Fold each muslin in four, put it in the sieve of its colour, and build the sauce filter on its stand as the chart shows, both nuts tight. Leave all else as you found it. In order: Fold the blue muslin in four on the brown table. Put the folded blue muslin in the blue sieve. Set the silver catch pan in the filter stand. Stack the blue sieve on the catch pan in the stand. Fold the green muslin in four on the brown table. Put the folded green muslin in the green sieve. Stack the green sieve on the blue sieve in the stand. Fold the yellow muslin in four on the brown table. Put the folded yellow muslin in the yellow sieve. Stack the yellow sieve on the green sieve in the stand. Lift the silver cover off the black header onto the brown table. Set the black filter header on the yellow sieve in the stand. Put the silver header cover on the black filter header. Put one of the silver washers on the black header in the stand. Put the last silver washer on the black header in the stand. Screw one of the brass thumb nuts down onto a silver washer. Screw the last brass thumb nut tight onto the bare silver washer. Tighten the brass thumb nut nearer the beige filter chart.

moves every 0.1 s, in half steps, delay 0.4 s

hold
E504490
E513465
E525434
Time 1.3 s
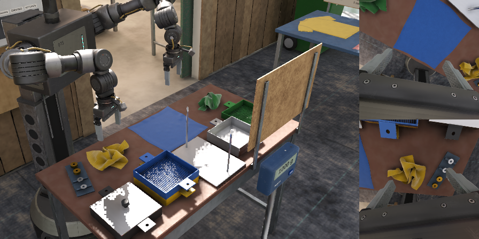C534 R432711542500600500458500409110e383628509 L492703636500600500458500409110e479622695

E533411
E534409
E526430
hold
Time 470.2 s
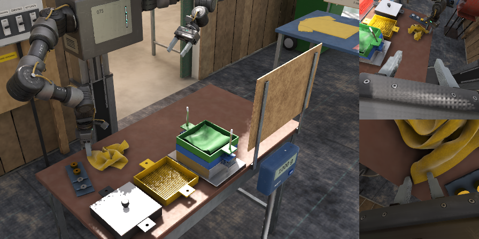C534 R400761572501600494519494402034e364657538 L493675647446558438424500566071e548631750

R500504500500500500496
R500506500
R500506500500500500493
R500504497
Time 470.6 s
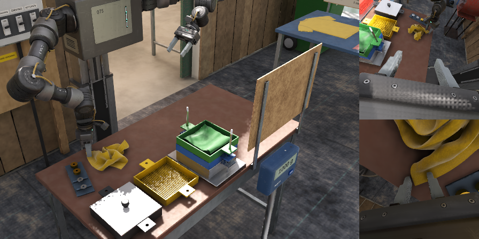C534 R400762573501600494519494402034e364658539 L493675647446558438424500566071e548631750

R501504493499500499495
hold
R500504494499500499495
hold
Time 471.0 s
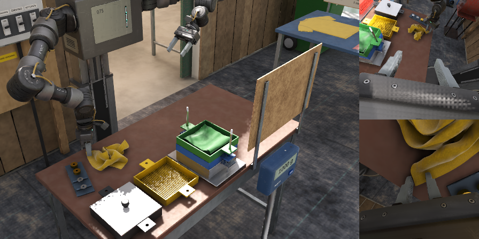C534 R400763573501600495519495402028e364658539 L493675647446558438424500566071e548631750

R500504497499500501496
hold
hold
R499506499
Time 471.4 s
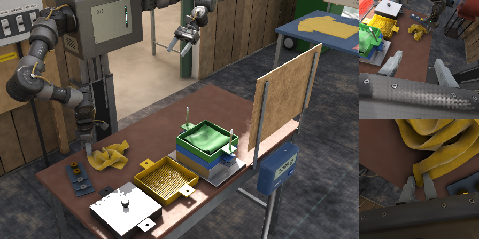C534 R400763573501600495519495402019e363658539 L493675647446558438424500566071e548631750

R499506499500500500496
hold
R500504500500500500497
hold
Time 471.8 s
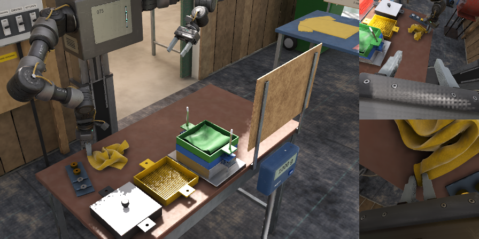C534 R400763573501600494519494402015e364658539 L493675647446558438424500565071e548631750

R499506501500500500495
hold
R499504501
hold
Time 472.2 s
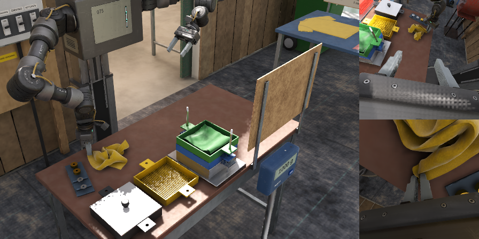C534 R400763572501600494519494402007e364658539 L493675647446558438424500565071e548631750

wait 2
R501492501503500500500 L504508501499500501497
R503478503503498500500 L508520503497502503500
R508458506504496501500 L516534504497502506500
R514444509504492501500 L518542507497502506491
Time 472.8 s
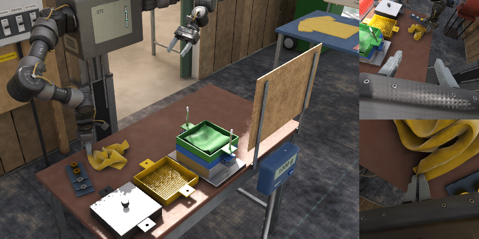C534 R400762572501600494519494402003e364658539 L493675647446558438424500566071e548631750

R517438509507492501500 L521546507496502507500
R518440510507492501500 L521546507496504507496
R518442510506492503500 L518546504496504507500
R523444511504492501500e531456494 L516546504496504507500
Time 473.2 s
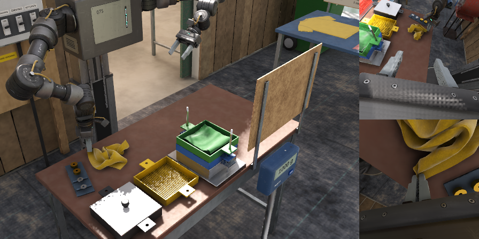C534 R401757573501600496521496402003e364656538 L495680647444556438425499566061e548633752

R527448510503490500500 L514546503496502504500
R530450513501490501500 L514546503496500501495
R535452516501488501500 L516546501496500501500
R538454516500488500500 L514546503494500503500
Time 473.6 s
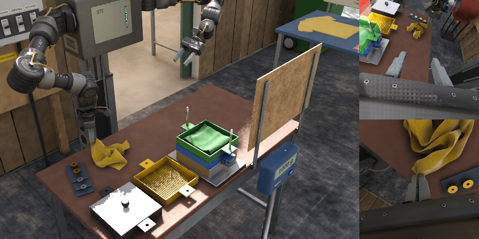C534 R405745575500600500527500404003e367648537 L499689649440551438427497568055e547638754

R542456517500488500500 L514546500
R545456517500488500500 L513546501496500501495e501514490
R547458519500488500500 L513544501496500501500
R548458520500488500500 L513544501494500503500
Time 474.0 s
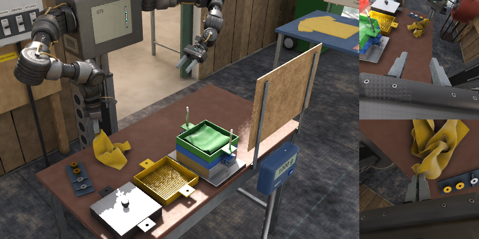C534 R411735578500600501533501406003e374640536 L502698649439548437428498569050e547643754

R549458521500488500500 L508544500
R551458520500488500500 L508544500497502503496
R549460519500488500500 L507540499496502501500
R547462519500488500500e548456520 L506538497496500501500
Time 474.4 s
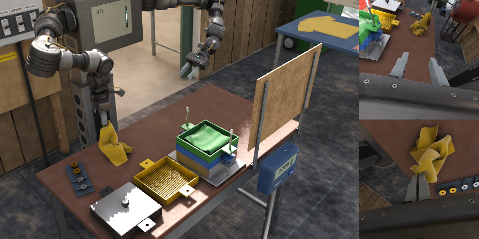C534 R420727581500600501541501409003e384633537 L505707649438545436428499569045e547646753

R547460521500488500500e551442526 L504538496496500501500
R544460521500488500500e547442527 L506536497497500503496
R547460521500488500500e541450527 L504536499497500503500
R547462521500488500500 L503534497
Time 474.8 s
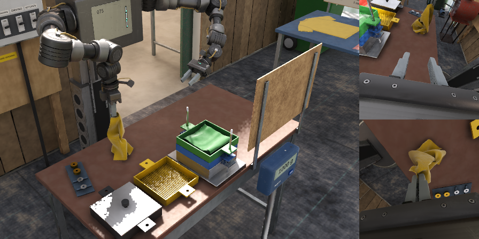C534 R430719585500600500548500412003e395627540 L506715649436542435429500570041e547651750

R547462521501486499500 L501534496499500501500
R545462523501486499500 L504532496497500503497
R545462523500488500500 L503534497
R547464524500488500500 L503532497497498503500
